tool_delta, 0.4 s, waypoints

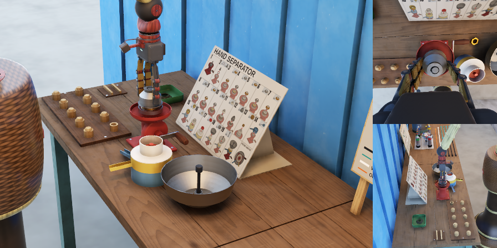R -106 784 1776, 0 100 -1, 49 -1 -87, 67. Camera 956, 0 45 89, 100 -1 0

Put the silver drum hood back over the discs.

R499500513500500500491
